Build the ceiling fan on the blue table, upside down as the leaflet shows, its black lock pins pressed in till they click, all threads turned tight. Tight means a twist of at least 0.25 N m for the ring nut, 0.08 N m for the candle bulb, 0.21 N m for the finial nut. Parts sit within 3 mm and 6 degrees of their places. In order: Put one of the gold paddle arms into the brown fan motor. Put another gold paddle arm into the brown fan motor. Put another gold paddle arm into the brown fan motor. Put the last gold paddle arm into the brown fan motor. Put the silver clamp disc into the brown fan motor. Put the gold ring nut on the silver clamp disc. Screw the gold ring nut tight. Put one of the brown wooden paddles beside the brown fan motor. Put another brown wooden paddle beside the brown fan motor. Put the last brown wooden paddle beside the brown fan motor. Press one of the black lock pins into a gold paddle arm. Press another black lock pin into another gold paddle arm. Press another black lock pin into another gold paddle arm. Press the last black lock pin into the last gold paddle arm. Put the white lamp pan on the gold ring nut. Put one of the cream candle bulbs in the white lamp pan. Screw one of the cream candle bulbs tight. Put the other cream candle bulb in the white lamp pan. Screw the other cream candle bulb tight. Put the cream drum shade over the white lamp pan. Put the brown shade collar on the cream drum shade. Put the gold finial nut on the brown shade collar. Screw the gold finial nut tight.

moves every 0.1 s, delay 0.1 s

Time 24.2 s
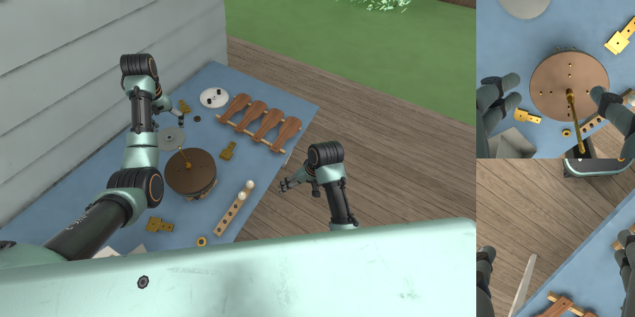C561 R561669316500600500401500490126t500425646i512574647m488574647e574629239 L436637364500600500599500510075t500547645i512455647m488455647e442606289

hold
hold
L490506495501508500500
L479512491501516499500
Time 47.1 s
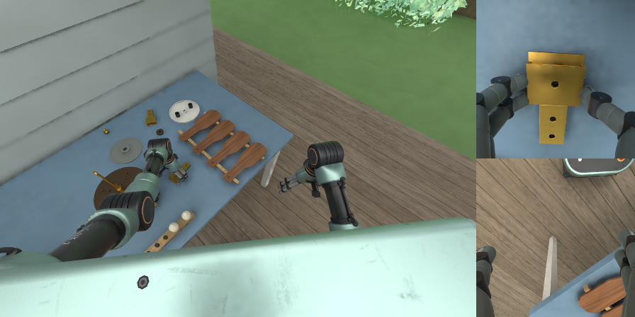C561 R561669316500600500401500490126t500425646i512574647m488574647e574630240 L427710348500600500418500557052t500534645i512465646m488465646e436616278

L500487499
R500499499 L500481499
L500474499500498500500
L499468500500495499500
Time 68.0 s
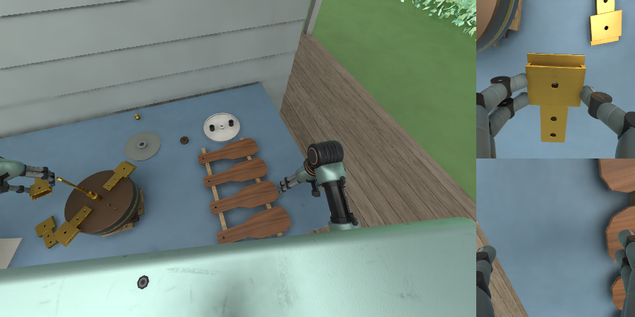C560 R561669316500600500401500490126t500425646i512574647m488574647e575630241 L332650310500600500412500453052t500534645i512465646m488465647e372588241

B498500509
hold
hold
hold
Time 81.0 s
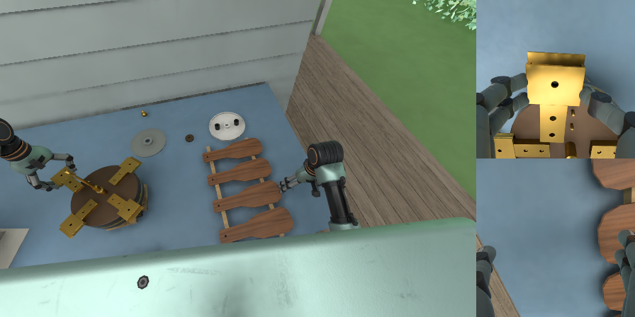C561 R561669316500600500401500490126t500425646i512574647m488574647e574630240 L357647318499600500551501586052t500533645i512465646m488465646e376595241

L515501505501498499500
hold
L501499499
hold
hold
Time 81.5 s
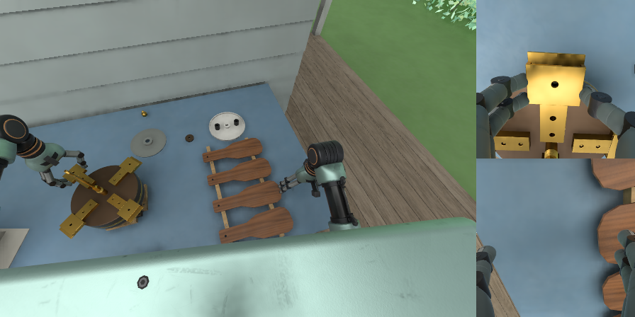C561 R561669316500600500401500490126t500425646i512574647m488574647e574630240 L361647320500600500549500587052t500533645i512465646m488465646e378598242

L500501499499500499500
L500503499498499499500
L501504499498499499500
L501504499499500499500
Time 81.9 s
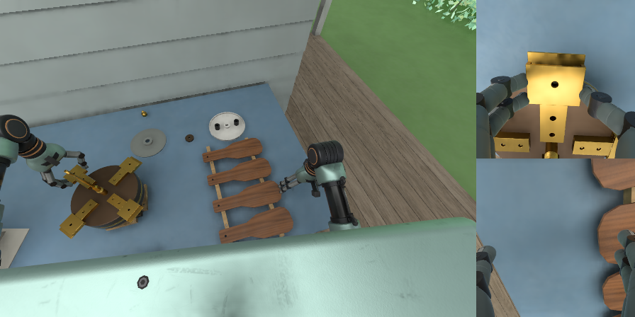C561 R561669316500600500401500490126t500425646i512574647m488574647e574630240 L361649320502600498549501587052t500533645i512465646m488465646e379599244

L501504499
L501504499t500475493i500523495m500522495
L501504499
L501504499
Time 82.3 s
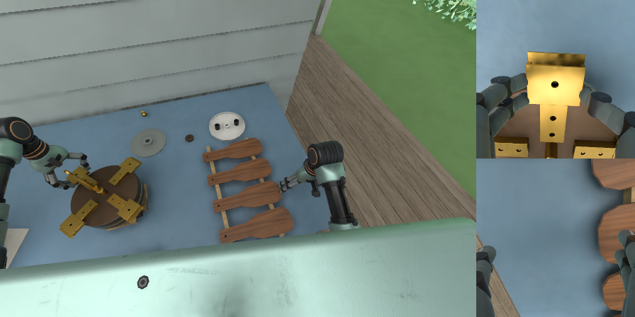C561 R561669316500600500401500490126t500425646i512574647m488574647e574630240 L361652320502600498549501587052t500534645i512465646m488465646e380600244

L501504499
L502504499
L502502499
L501500499
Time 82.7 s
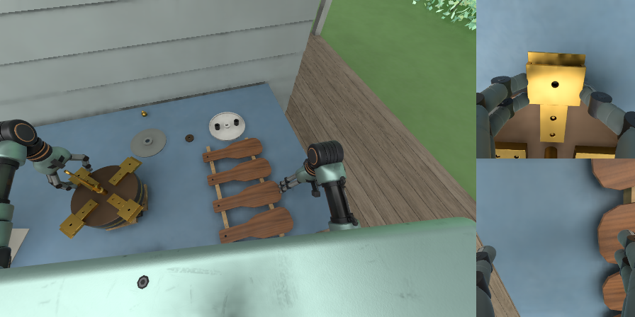C561 R561669316500600500401500490126t500425646i512574647m488574647e574630240 L361654320502600498549501587052t500534645i512465646m488465646e381601244

hold
hold
Lt500482496i500516497m500515497
Lt500495499i500505499m500505499
Lt500501500i500499500m500499500
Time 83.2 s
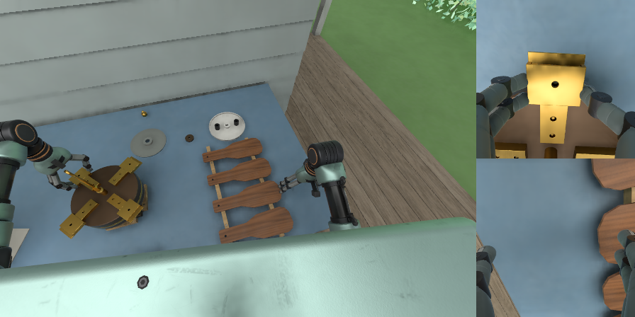C561 R561669316500600500401500490126t500425646i512574647m488574647e574630240 L361654320502600498549501587053t500535645i512465646m488465646e381601244

Lt500502500i500498500m500498500
Lt500503500i500497500m500497500
Lt500504500i500496500m500496500
Lt500511500i500490500m500490500
Lt500509500i500493500m500489500
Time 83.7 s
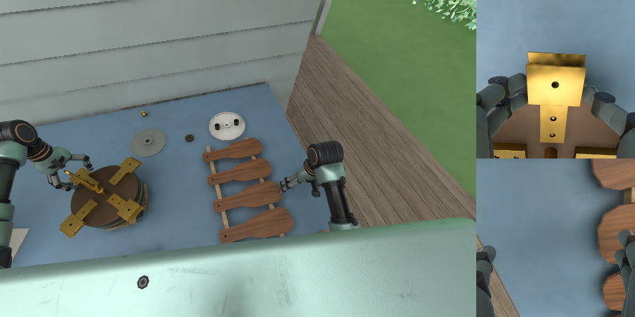C561 R561669316500600500401500490126t500425646i512574647m488574647e574630240 L361654320502600498549501587062t500539645i512460646m488461646e381601244

Lm500490500
Lm500497500
Li500499500m500502500
hold
L501498499
L501497499
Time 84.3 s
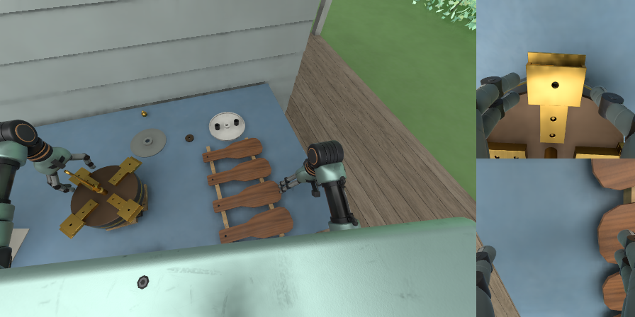C561 R561669316500600500401500490126t500425646i512574647m488574647e574630240 L361654320502600498549501587076t500547645i512454646m488453647e381601244

L500494499
L500486499
L501478499
L501476500
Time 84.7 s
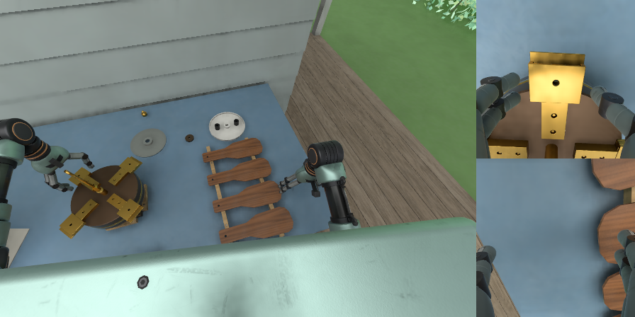C561 R561669316500600500401500490126t500425646i512574647m488574647e574630240 L361650320502600498549501587076t500547645i512454646m488454647e379599244

L500478500
L501487499
hold
L501499499
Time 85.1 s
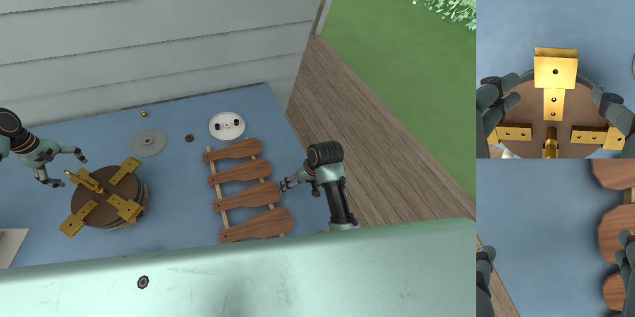C561 R561669316500600500401500490126t500425646i512574647m488574647e574630240 L361643320502600498549501587076t500547645i512454646m488454647e377596244

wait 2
Lt500505502i500495501m500495501
Lt500515503i500486502m500486502
Lt500522501i500482501m500482501
Lt500519500i500482500m500483500
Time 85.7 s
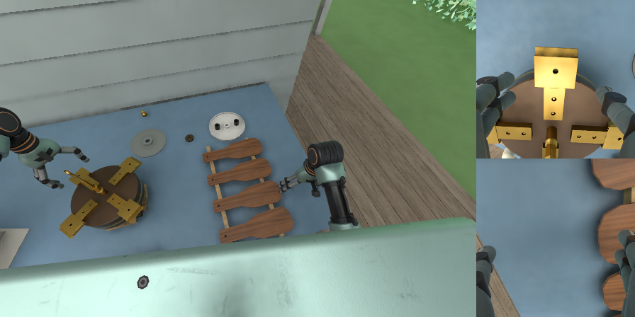C561 R561669316500600500401500490126t500425646i512574647m488574647e574630240 L361643320502600498549501587103t500561648i512442648m488441648e378596244

Lt500510499i500484498m500485498
Lt500507498
hold
hold
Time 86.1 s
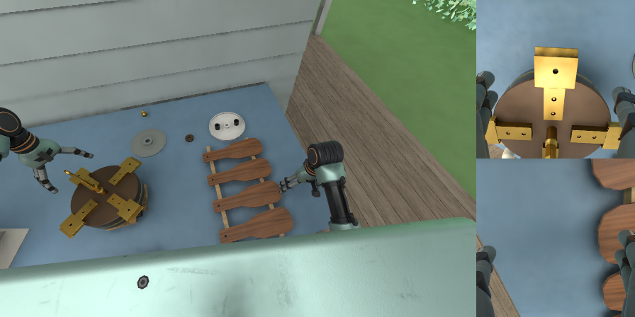C561 R561669316500600500401500490126t500425646i512574647m488574647e574630240 L361643320502600498549501587126t500574646i512426647m488427647e378596244

L502495501500508502500t500496500i500505500m500505500
L503491504500516503500t500488500i500512500m500512500
L505487508501524504500t500488500i500512500m500512500
L506485510501530505500t500491499i500511499m500511499
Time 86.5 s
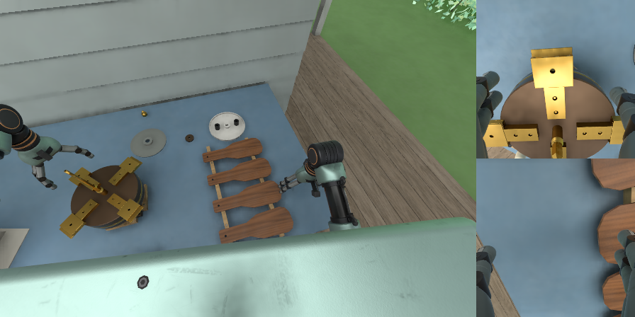C561 R561669316500600500401500490126t500425646i512574647m488574647e574630240 L362640322498600498567503575110t500564646i512437647m488437647e379597246

L507486513501534507500t500493500i500511500m500511500
L508488515502534508500t500495500i500511500m500511500
L510492519503535508500t500494500i500512500m500512500
L511495522503535508500t500493499i500512496m500512496
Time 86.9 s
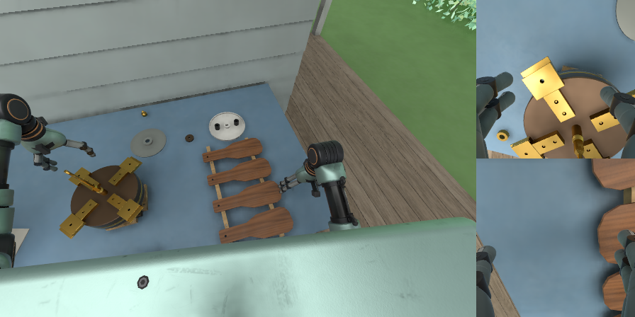C561 R561669316500600500401500490126t500425646i512574647m488574647e574630240 L364636329488599505594510532089t500556646i512450647m488451647e383601251

L513497524503536509500t500492499i500512491m500512491
L513499524503535509500t500492500i500513486m500512486
L514501525503535510500t500491497i500505493m500504493
L515501525502535511500t500491493i500504493m500503493
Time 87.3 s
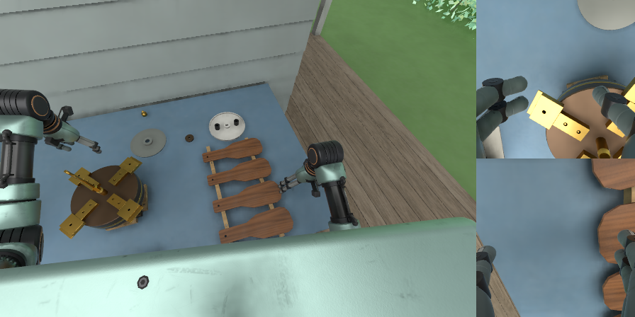C561 R561669316500600500401500490126t500425646i512574647m488574647e574630240 L370636341480596518595523480063t500546645i512466635m488466635e390607256

L515502523500534512500t500491490
L515503522499534512500t500493491i500501497m500502497
L515505521498534513500t500496494
L515507521496534513500t500497495
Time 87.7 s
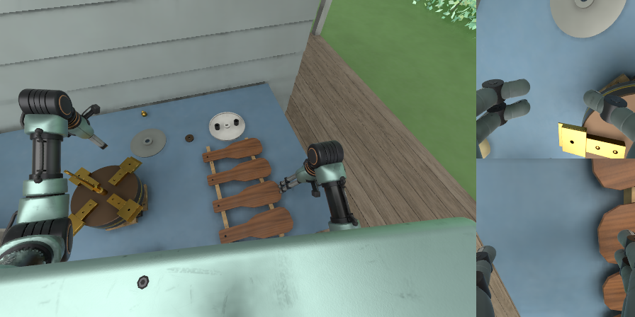C561 R561669316500600500401500490126t500425646i512574647m488574647e574630240 L376637351475593528567538436051t500536634i512468631m488467631e399612261

L515509520495533513500t500498500i500501500m500501500
L515512520495533513500t500497502i500504499m500504499
L514515519494533513500t500499499i500500501m500500501
L514518518494534514500t500500497i500499500m500499500
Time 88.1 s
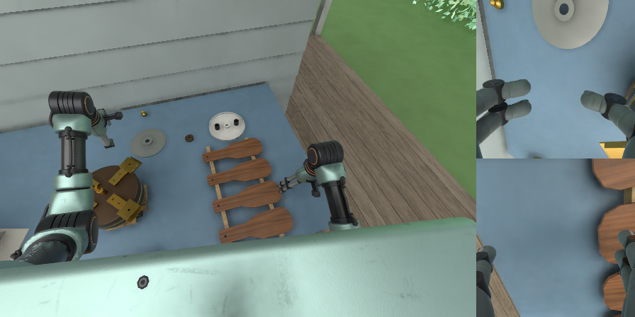C561 R561669316500600500401500490126t500425646i512574647m488574647e574630240 L382643361473590534520539410047t500533633i512469631m488469631e409615266

L514521518494535513500
L515524517493535513500
L516527516494534513500
L516530514494534512500
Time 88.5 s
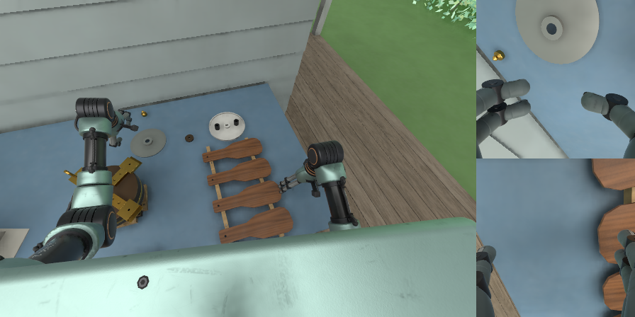C561 R561669316500600500401500490126t500425646i512574647m488574647e574630240 L388654369474589539466529411049t500534630i512468631m488468631e417617269

L516530511494532512500
L516527508495528510500
L514523506496523508500
L510517504497517506500
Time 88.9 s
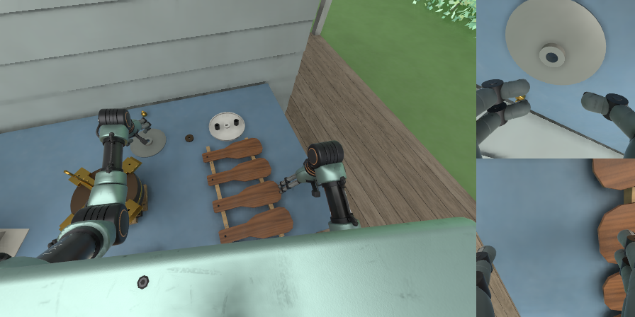C561 R561669316500600500401500490126t500425646i512574647m488574647e574630240 L395666373478588541428514432049t500534630i512468631m488468631e422618270

L505508502499509503500
L502501500500503501500
hold
hold
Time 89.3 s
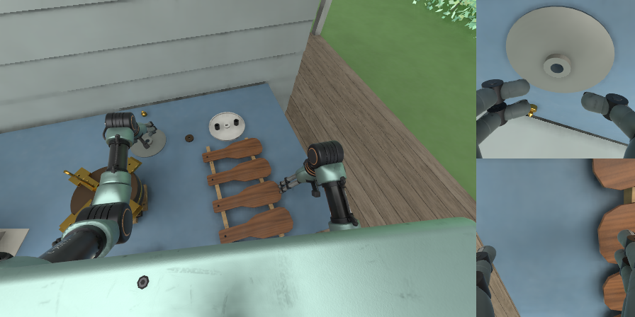C561 R561669316500600500401500490126t500425646i512574647m488574647e574630240 L396669374479588542422511438049t500534630i512468631m488468631e423618271

hold
hold
L499499499
hold
L499499499
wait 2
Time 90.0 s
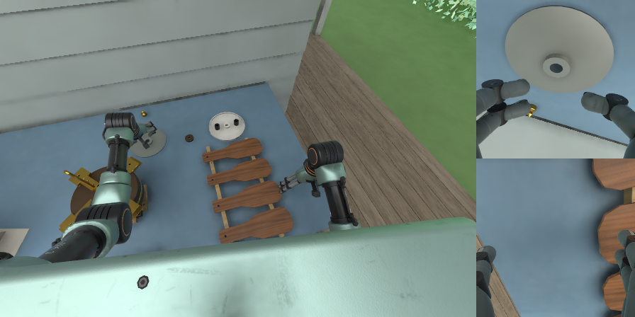C561 R561669316500600500401500490126t500425646i512574647m488574647e574630240 L396669374479588542422511438049t500534630i512468631m488468631e423618271

hold
L499507503
L496515507
L495522510
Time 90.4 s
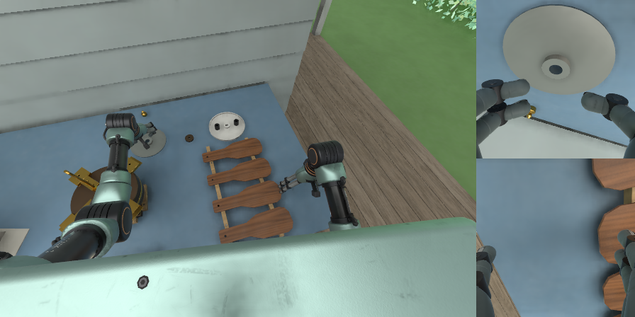C561 R561669316500600500401500490126t500425646i512574647m488574647e574630240 L395672376479588542422511438049t500534630i512468631m488468631e423617273

L494526512
L494524511500500500500
L494519510
L496513507
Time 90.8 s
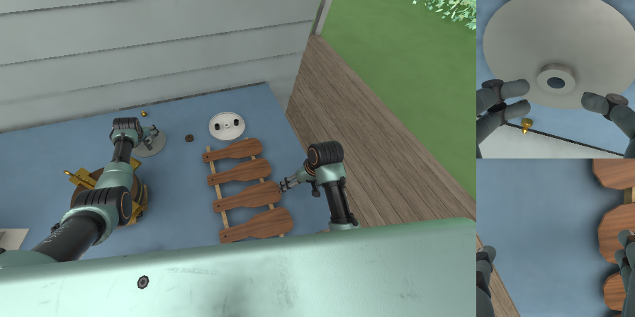C561 R561669316500600500401500490126t500425646i512574647m488574647e574630240 L392683381479588542422511438049t500534630i512468631m488468631e423610281

L498508503
L500503500
hold
hold
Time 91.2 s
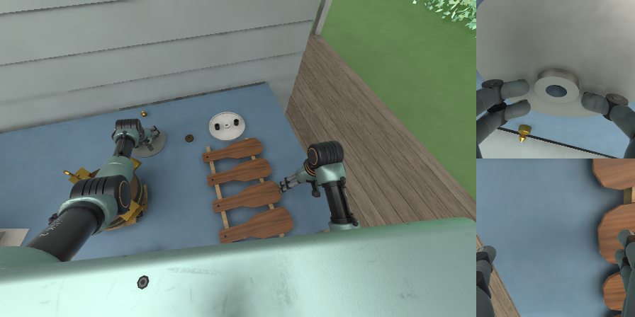C561 R561669316500600500401500490126t500425646i512574647m488574647e574630240 L392685382479588542422511438049t500534630i512468631m488468631e423607284

L500499499
hold
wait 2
L500500499
L500503498
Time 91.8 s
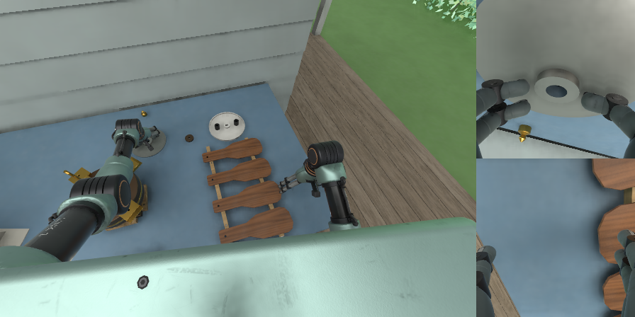C561 R561669316500600500401500490126t500425646i512574647m488574647e574630240 L392686382479588542422511438049t500534630i512468631m488468631e423607285

L500503499
hold
L501498498
hold
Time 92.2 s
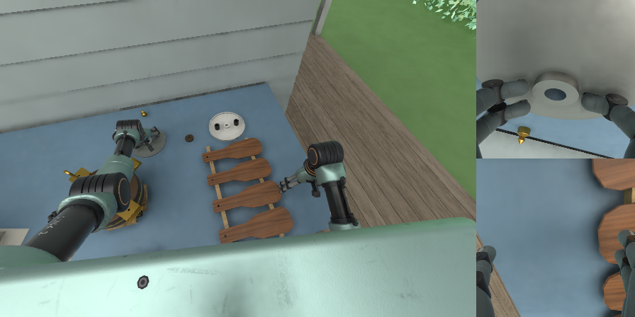C561 R561669316500600500401500490126t500425646i512574647m488574647e574630240 L391687382479588542422511438049t500534630i512468631m488468631e423607285

hold
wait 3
Lt500493499i500507499m500508499
Lt500488499i500512499m500512499
L500499499i500512500m500512500
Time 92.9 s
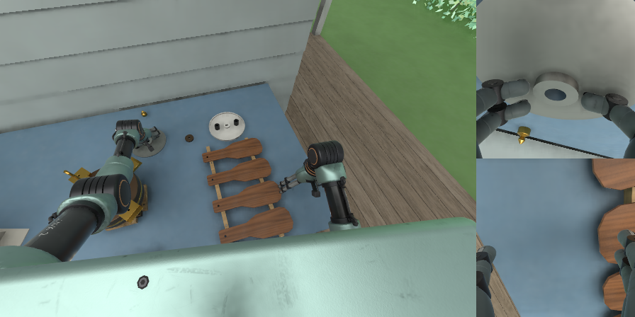C561 R561669316500600500401500490126t500425646i512574647m488574647e574630240 L392687382479588542422511438042t500530630i512471631m488471631e423607285

Lt500495499i500502499m500503499
Lt500491495i500508496m500503497
L500500499t500483491i500515492m500508494
L500500500t500481489i500518491m500511494
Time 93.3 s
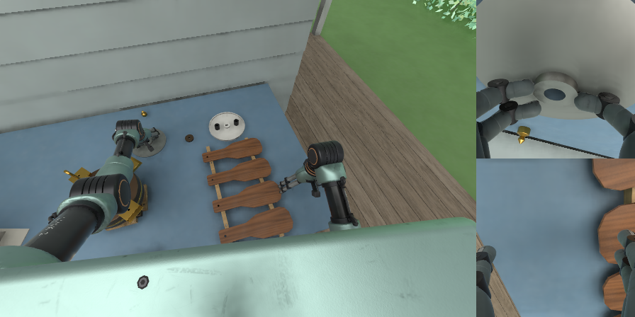C561 R561669316500600500401500490126t500425646i512574647m488574647e574630240 L391687382479588542422511438033t500526629i512472631m488480629e423607285

Lt500483491i500519492m500508497
L501500499t500481490i500523491m500506499
Li500524491m500504500
Lt500481490i500525491m500503500
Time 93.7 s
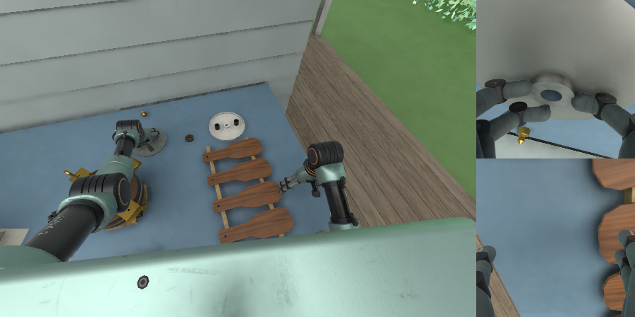C561 R561669316500600500401500490126t500425646i512574647m488574647e574630240 L391687382479588542422511438026t500523629i512470631m488490624e423606286

L501501499
hold
L501501499t500480489i500527489m500502500
hold
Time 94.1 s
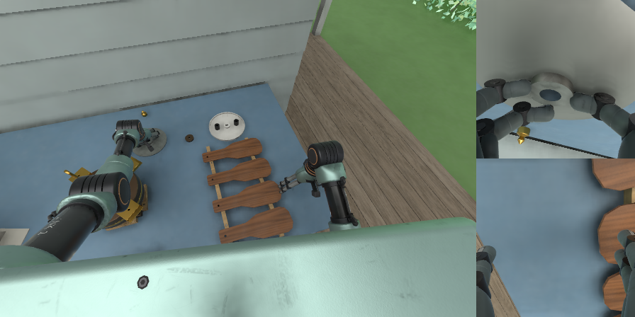C561 R561669316500600500401500490126t500425646i512574647m488574647e574630240 L391687382479588542422511438024t500522630i512469631m488493624e423606286

hold
L500499499
L501498499
L501496499t500482489i500527489m500499500
L501493498t500483490m500499501
L501488496t500484490i500526490m500498501
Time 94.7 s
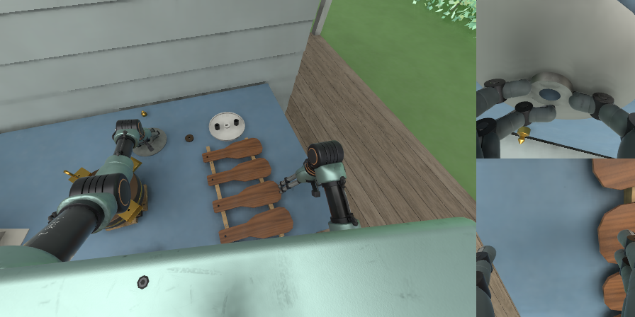C561 R561669316500600500401500490126t500425646i512574647m488574647e574630240 L392686382479589541422511438023t500522630i512470632m488493624e423607284

L502484494i500525490
L504479490t500483489i500526489m500499500
L505473488501499500500t500482488i500527488m500502499
L503465488502496499500t500481488i500528487
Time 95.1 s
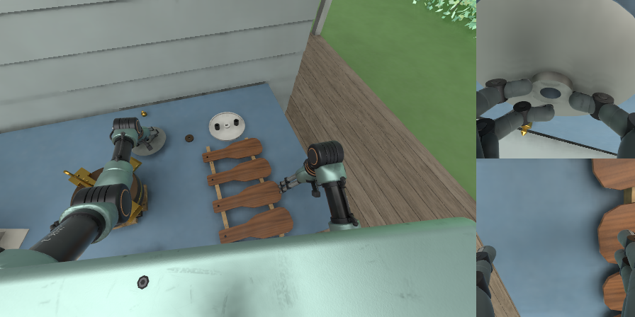C561 R561669316500600500401500490126t500425646i512574647m488574647e574630239 L393679379479588542423511438024t500522630i512470632m488492625e423614276

L499458489503494498500
L490449490505491497500
L482445491507489498500
L477446487507489499500
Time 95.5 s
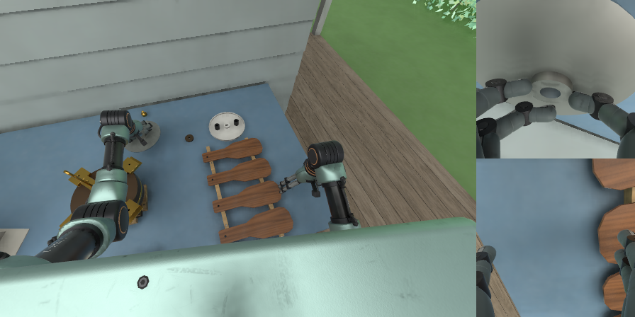C561 R561669316500600500401500490126t500425646i512574647m488574647e574630240 L390660375477586545430517431023t500521631i512470632m488494624e418617270

L475448480506489499500
L474455469503491499500
L473462462501492499500
L470474459498492499500
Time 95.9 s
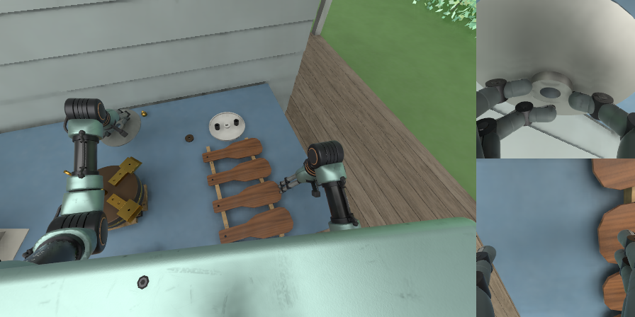C561 R561669316500600500401500490126t500425646i512574647m488574647e574630240 L380640364471583547441523423023t500521631i512470632m488494624e404615260

L470485461497492500500t500482489i500527488m500499501
L475493469497494500500
L482496477498496500500
L491498488
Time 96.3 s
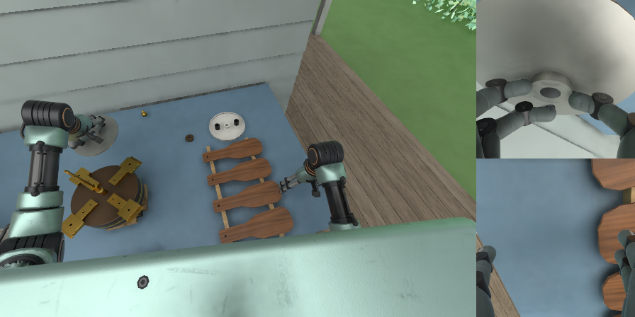C561 R561669316500600500401500490126t500425646i512574647m488574647e575630240 L368635350467585541449521416023t500521631i512470633m488493625e391610250

L498498496
hold
hold
Lt500483489
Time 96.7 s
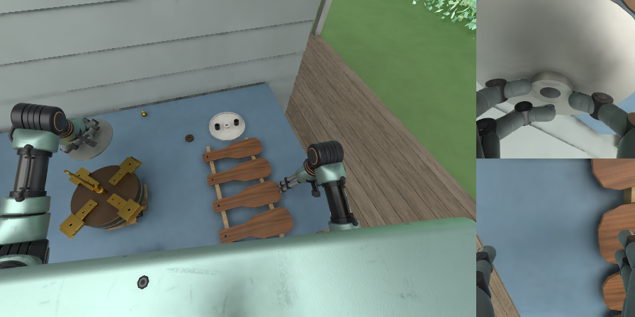C561 R561669316500600500401500490126t500425646i512574647m488574647e574630240 L367635348467585540450520416023t500521631i512470633m488493625e390609249

hold
R501496499e500497501 L501494498e501497501
R501491499e500491501 L501489498e501492501
R501485499e499485501 L501483499e502486501
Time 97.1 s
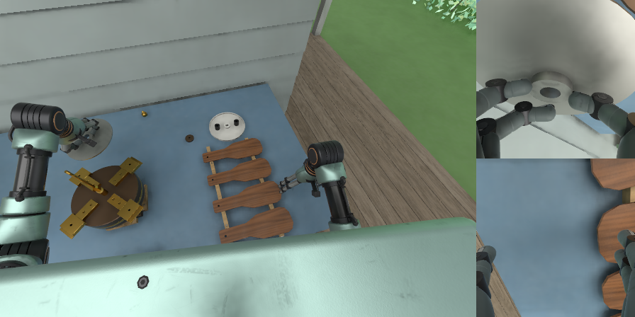C561 R561669316500600500401500490126t500425646i512574647m488574647e575630240 L367635348467585540450520416023t500521631i512470633m488493625e390609249

R501479499e500481501 L501478499e501481502
R501474499e500479502 L501473498e500478503
R501473499e500479503 L501472498e499478502
R501477499e500480502 L501475499e500479502
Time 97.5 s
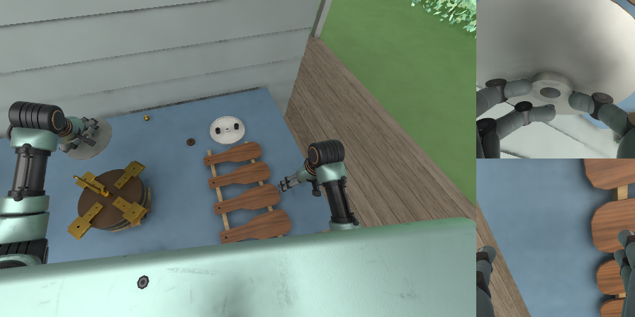C561 R561667316500600500401500490126t500425646i512574647m488574647e575630240 L367633348467585540450520416023t500521631i512470633m488493625e390609249

R501481499e499480501 L501479499e502481502
R501481499e499480501 L501479499e502481501
R501480499e499480501 L501478499e501481501
R501478499e500480501 L501476498e501480502
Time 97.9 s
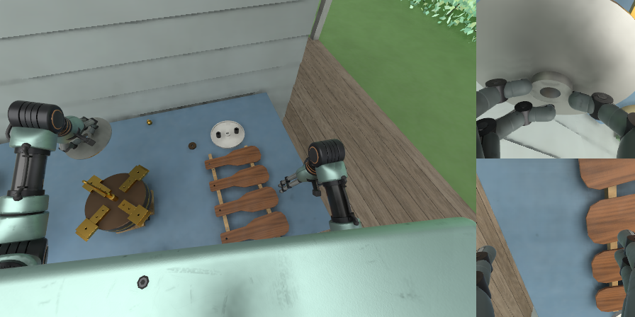C561 R561667316500600500401500490126t500425646i512574647m488574647e575630240 L367633348467585540450520416023t500521631i512470633m488493625e390609249

R501480499e499480501 L501478498e501481501
R501481499e499480501 L501479498e502481501
R501480499e499480500 L501479499e502481501
R501478499e499479501 L501477499e502480502
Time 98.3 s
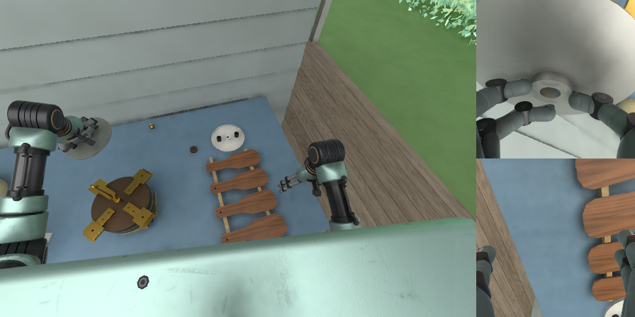C561 R561667316500600500401500490126t500425646i512574647m488574647e575630240 L367633348467585540450520416023t500521631i512470633m488493625e390609249

R501480499e499480500 L501478499e502481502
R501480499e499480500 L501478498e501481501
R501480498e499480501 L501478498e501481501
R501482499e499480500 L501481498e502482501
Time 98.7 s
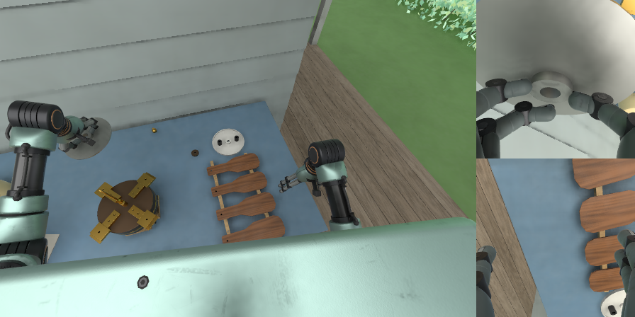C561 R561668316500600500401500490126t500425646i512574647m488574647e575630240 L367633348467585540450520416023t500521631i512470633m488493625e390609249

R501487499e498481499 L501485499e504484501
R501494499e499489499 Le504492501
Re499497500
hold
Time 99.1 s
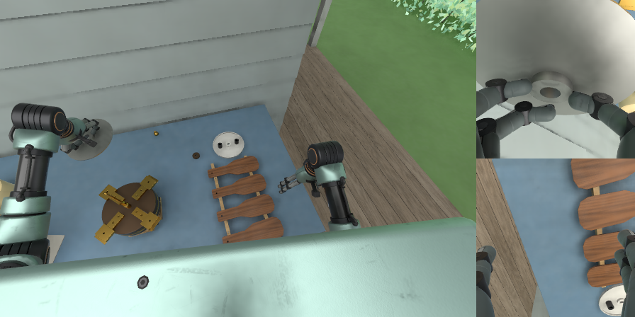C561 R561669316500600500401500490126t500425646i512574647m488574647e574630240 L367636348467585540450520416023t500521631i512470633m488493625e390609249

R501498499 L501496499
hold
hold
B495499499
B484497498
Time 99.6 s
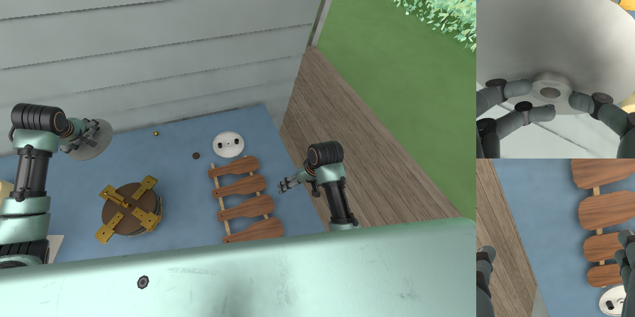C561 R561669316500600500401500490126t500425646i512574647m488574647e575630239 L367635348467585540450520416023t500521631i512470633m488493625e391609248

B477496496
B479496496
hold
hold
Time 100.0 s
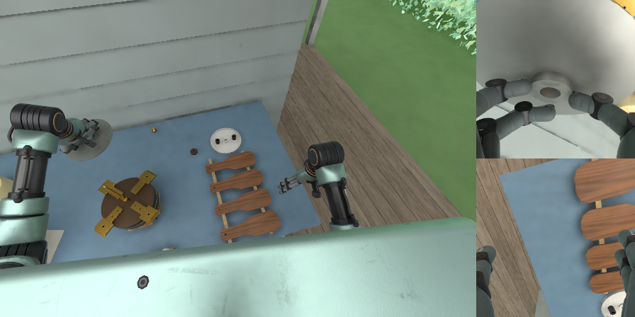C560 R561669317500600501401500490126t500425646i512574647m488574647e574630243 L366634349466585541450521416023t500521631i512470633m488493625e389609251

hold
hold
hold
hold
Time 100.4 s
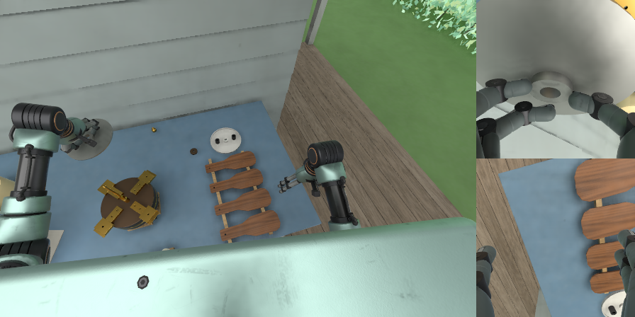C561 R561669315500600499401500490126t500425646i512574647m488574647e575629238 L367636348467586540450520416023t500521631i512470633m488493625e391609247

Lt500484490i500527487
hold
hold
hold
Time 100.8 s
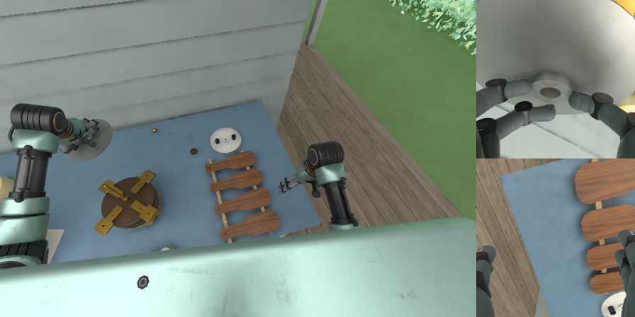C560 R561669316500600500401500490126t500425646i512574647m488574647e574630241 L366635348467585540450520416023t500521631i512470633m488493625e390609250

R500500501 L504501491498498501500
L510502478497495502500
L515503465495493503500
L518504458494491504500
